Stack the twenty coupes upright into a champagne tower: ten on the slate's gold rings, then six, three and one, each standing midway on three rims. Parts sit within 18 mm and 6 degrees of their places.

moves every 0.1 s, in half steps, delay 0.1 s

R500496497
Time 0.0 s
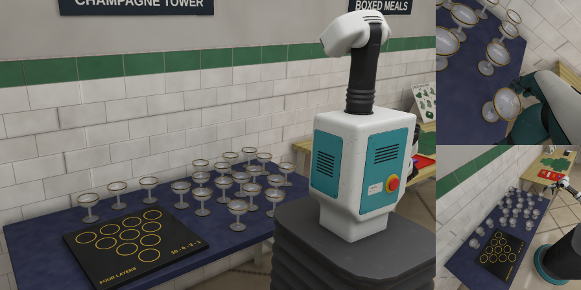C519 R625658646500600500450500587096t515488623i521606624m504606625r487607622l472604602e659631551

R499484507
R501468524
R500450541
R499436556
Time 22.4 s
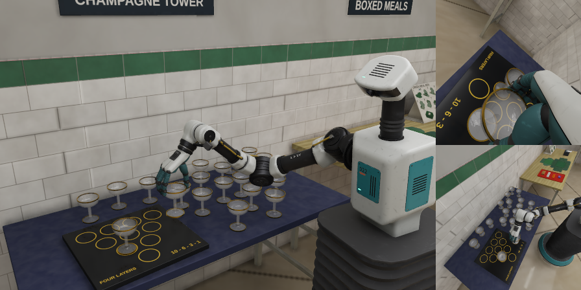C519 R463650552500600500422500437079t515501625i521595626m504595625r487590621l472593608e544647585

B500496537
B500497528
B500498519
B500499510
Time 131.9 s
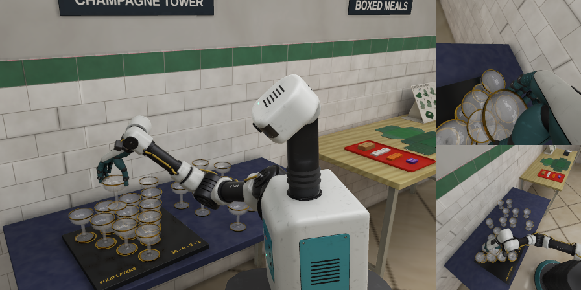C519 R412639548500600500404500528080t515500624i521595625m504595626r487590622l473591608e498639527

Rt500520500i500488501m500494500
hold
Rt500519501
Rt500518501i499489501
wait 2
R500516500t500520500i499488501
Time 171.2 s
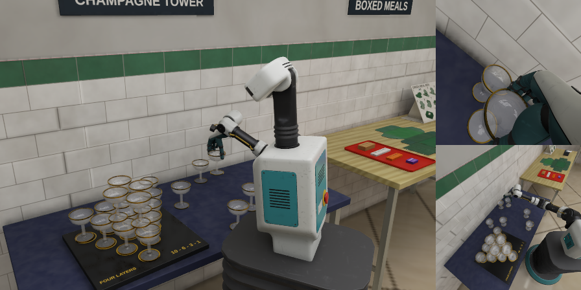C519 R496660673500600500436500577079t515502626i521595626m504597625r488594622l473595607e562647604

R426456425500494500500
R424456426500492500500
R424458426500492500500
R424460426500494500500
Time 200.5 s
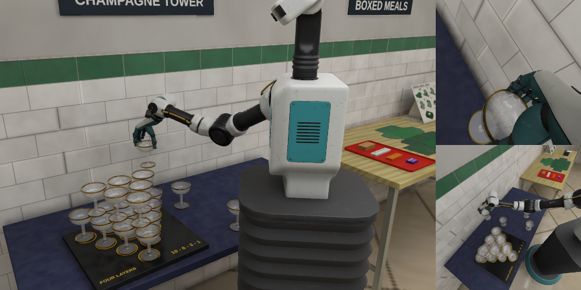C519 R422637639500600500409499541079t515500625i521593626m504595625r488591622l472591608e509603584

R489474460
R481464441498496499500
R477456430498496499500
R473450422500494500500t500528500i499486501m501491500
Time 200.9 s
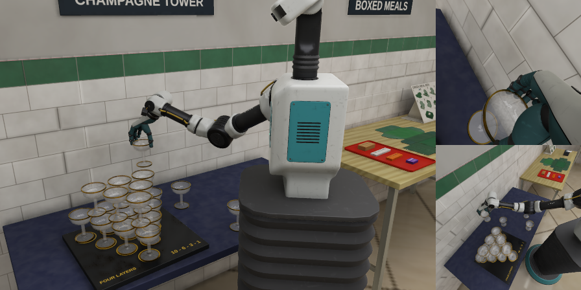C519 R417631629500600500408500539078t515500625i521592626m504594625r488591622l472591608e506605580

R474450417500494500500
R474450415500494500500t500527500
R475454413500494500500
R476460409500494500500t500530499i499484500m501490500
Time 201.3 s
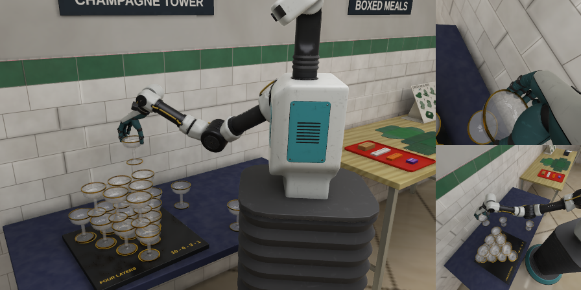C519 R411622611500600500406500535079t515500625i521593626m504595625r488591622l472591608e500606571

R480468410500494500500
R482474404500494500500
R487480402500494500500
R488486400500494500500
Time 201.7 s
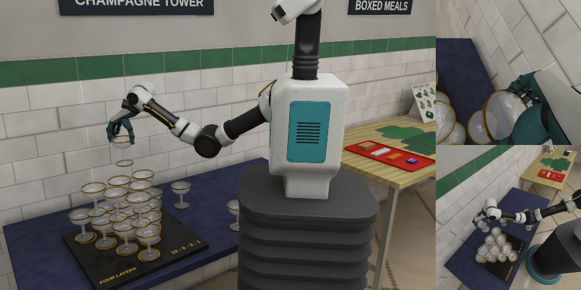C519 R407618594500600500405500531078t515500625i521592626m504594625r488591622l472591608e496607562

R489490402500494500500
R490492410t500529499i498485500
R493494423500496500500
R495498437498496499500
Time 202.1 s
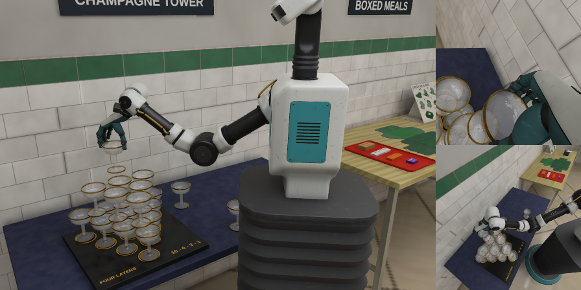C519 R404616572500600500404500528078t515500625i521592626m504594625r488591622l472591608e492610545

R498502452498496499500t500528500i499486501
R500500472
Rt500527500m500491500
hold
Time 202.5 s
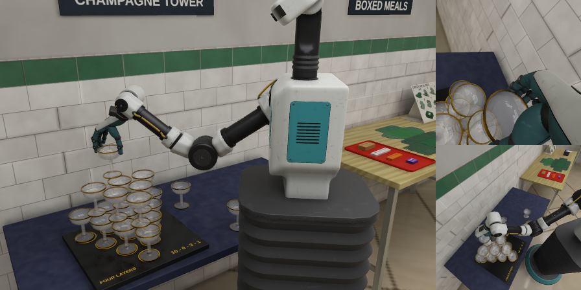C519 R404617566500600500403500526079t515500625i521593626m504595625r487591622l472591608e491610540

Rt500530499i499484500m501490499
R501496496t500531499i499483500r501494500
R499504479
R498514465502498501500
R499526463t500530499i499485500
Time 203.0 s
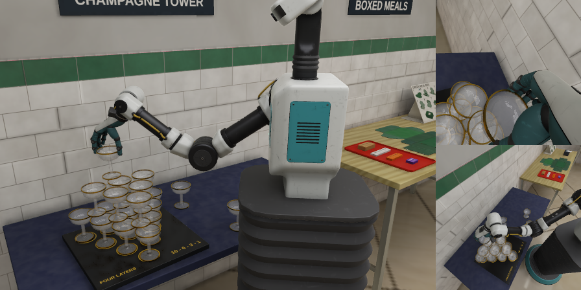C519 R403619562500600500403500525078t515500625i521592626m504594625r488591621l472591608e492611538

R500530474500498503500
R500524487t499529500
R501514496t499521501i499489501m500493500r501496500l500499501
Rt500507500i500496500m500498500r500499500l500500501
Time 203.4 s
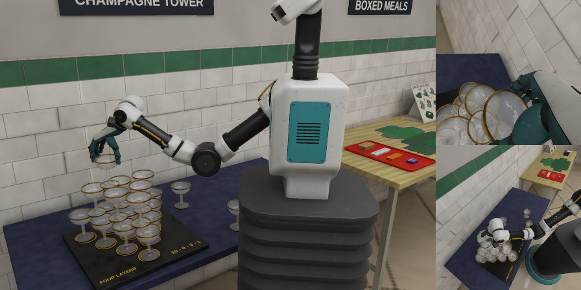C519 R402625559499600500403499524079t515499625i521592626m504594625r488591621l472591608e494614535

Rt500499500i500501500m500501500r500501500l500501500
Rt500497500i500503500m500503500r500503500l500503499
Rt500496500i500505500m500505500r500505500l500506498
Rt500491499i500512499m500512500r500513500l500513494
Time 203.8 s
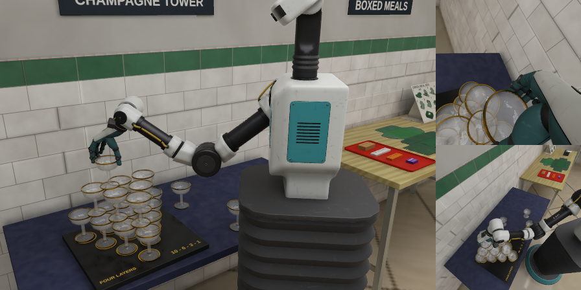C519 R402625559499600500403499525086t515496625i521596626m504597625r488594622l472594608e494614535

Rm500510500r500510500
Rm500506500r500507500
Rr500504500
hold
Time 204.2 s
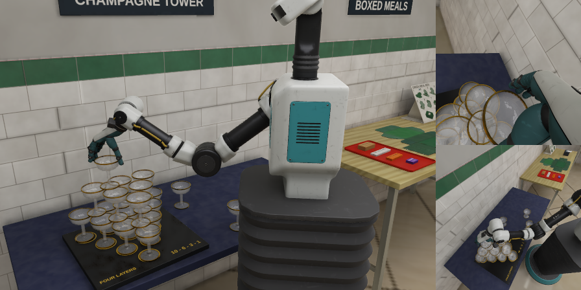C519 R402625559499600500403499525096t515488623i521606624m504607625r488607622l473603603e494614535

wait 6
R503494497
R503484497501500498500
R504470498
R508456506
R514450521t500501501i500499501m500498500r500499500l499500500
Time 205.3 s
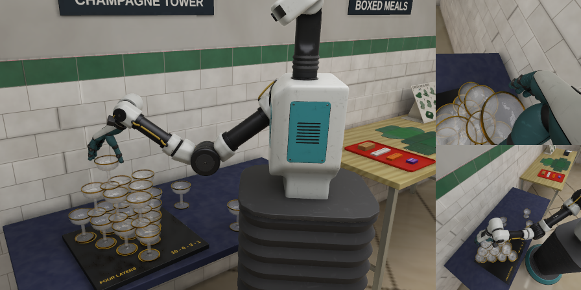C519 R403621559500600500403500524096t515488623i521606624m504607625r488607622l473603603e492612536

R529462547
R544486566498502499500
R554512569498500499500
R559528560l500502499
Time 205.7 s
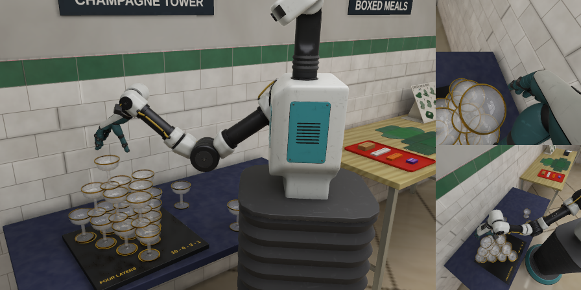C519 R409616571500600500403500525096t515489623i521603625m504605625r488606622l472602604e496614547

R563548540500496500500
R562560519500496500500
R563568502501494498500
R557568490501494498500
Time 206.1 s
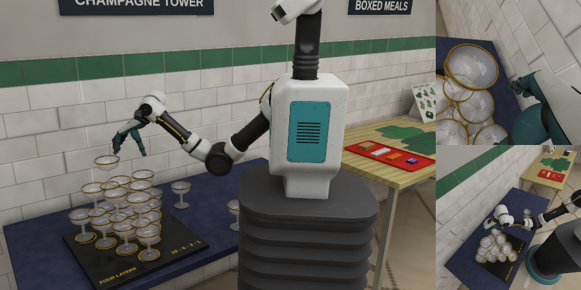C519 R423627579500600500403500523096t515489623i521603625m504605625r488606622l472603603e511625555

R548562482500494500500
R538552482500494500500
R523530488
hold
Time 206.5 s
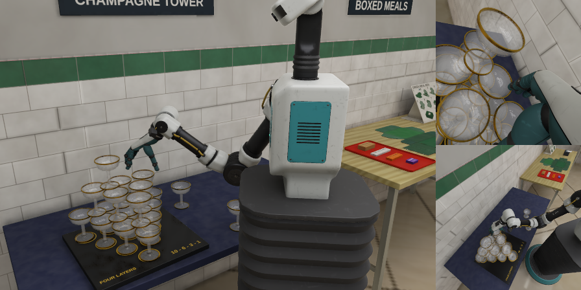C519 R432640576500600500402500518096t515489623i521603625m504605625r488606622l472604603e523632555

hold
hold
hold
B500500499
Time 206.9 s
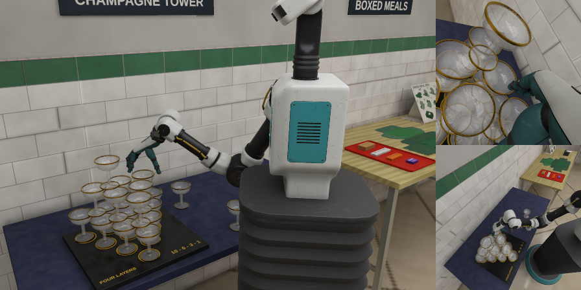C519 R432641575500600500402500518096t515489623i521603625m504605625r488606622l472604603e523632555

B496498492
B489495480
B480491465
B473488452
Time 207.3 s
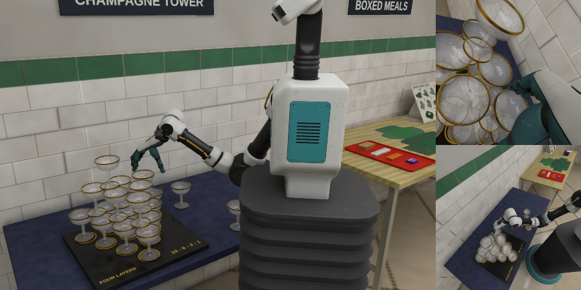C519 R441641583501600500403501524096t515489623i521603625m504605625r488606622l472604603e531632558

B467486441
B462484432
B460483428
B460483427
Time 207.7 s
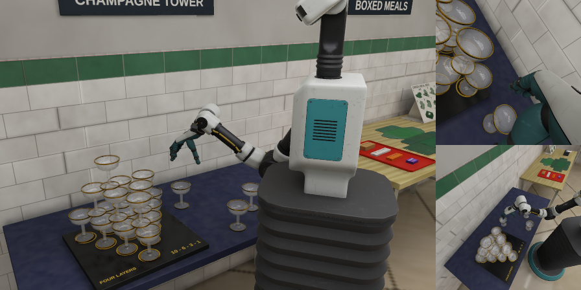C519 R479641609500600500409500542096t515489623i521603625m504605625r488606622l472604603e562632566

B460483427
B462484431
B467486440
B473489451
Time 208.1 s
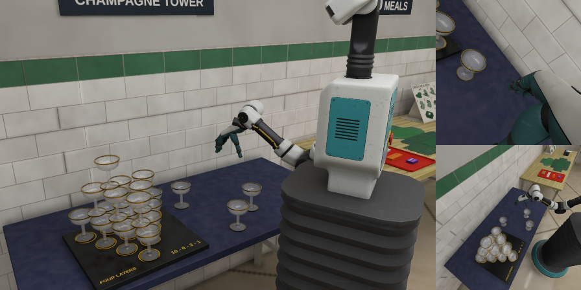C519 R523641626500600500420500560096t515489623i521603625m504605625r488606622l472604603e594632567

B480491464
B488494477
hold
hold
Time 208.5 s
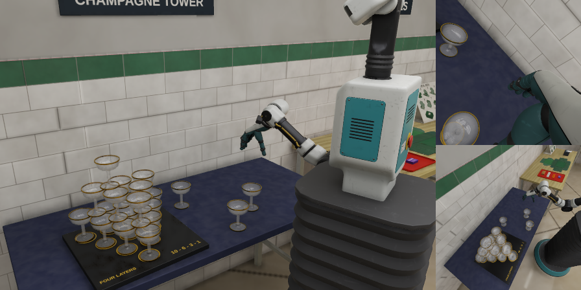C519 R540640630500600500425500566096t515489623i521603625m504605625r488606622l472604603e606632566

hold
hold
hold
hold
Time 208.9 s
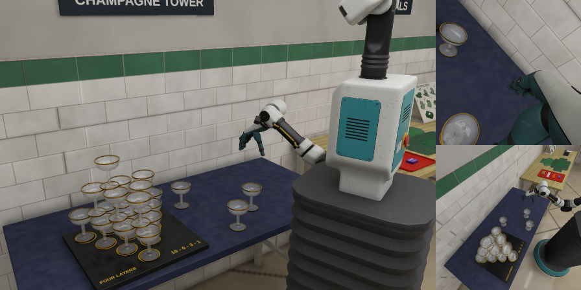C519 R538641630500600500424500565096t515489623i521603625m504605625r488606622l472604603e606632567

hold
hold
hold
R499520492
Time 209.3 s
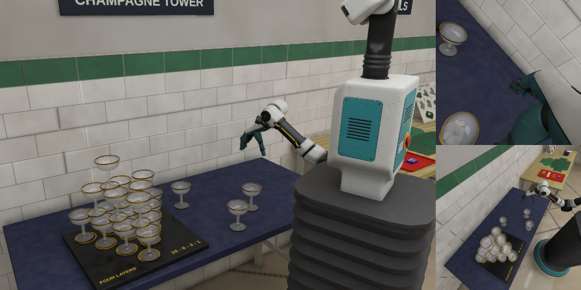C519 R539641630500600500424500565096t515489623i521603625m504605625r488606622l472604603e606632567

R500544487
R499566482
R499576479
R499578479
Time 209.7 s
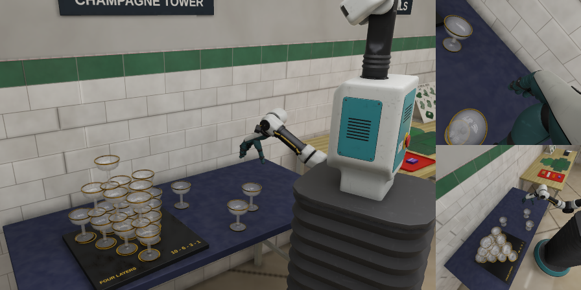C519 R539654627500600500424500565096t515489623i521603625m504605625r488606622l472604603e609636560

R498572480500498500500
R497560485
R499546489
R501524493
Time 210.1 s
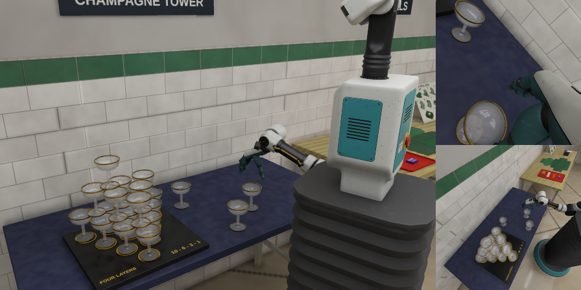C519 R538668624500600500424501565096t515489623i521603625m504605625r488606622l472604603e611638554

hold
hold
hold
R498516496
R497536495502500501500
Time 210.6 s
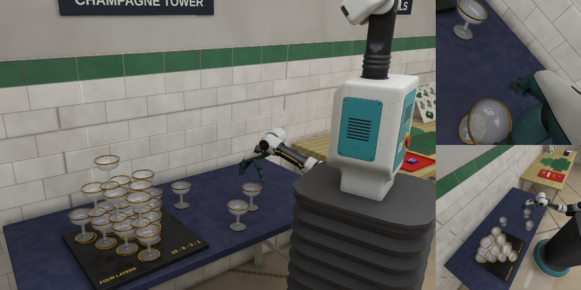C519 R538669624500600500424500565096t515489623i521603625m504605625r488606622l472604603e611638553

R499548494
R501546496
R501536496
R500522497t500508501i500496500m500494500r500494500l500496502
